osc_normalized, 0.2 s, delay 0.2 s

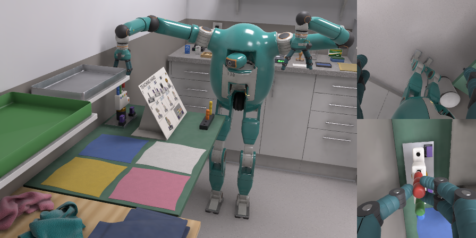R 451 -594 250, -3 -3 -100, 3 100 -3, 7, tips 0 -12 146, 12 13 147, -12 12 146. L 340 296 353, 0 0 -100, 50 -87 0, 126, tips 0 75 145, 12 -74 147, -12 -74 147. Base. Camera 2300 161 776, -91 -22 -36, -24 97 3

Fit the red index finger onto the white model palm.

[-0.003, 0.001, -0.012, 0.000, 0.000, 0.000, 1.00, 0.000, 0.000, 0.000, 0.000, 0.000, 0.000, 0.000, 0.010, 0.003, 0.000, 0.000, 0.000, 0.000, 0.000, 0.000, -1.00, 0.000, 0.000, 0.000, 0.000, 0.000, 0.000, 0.000, 0.000, 0.000, 0.000, 0.000, 0.000]
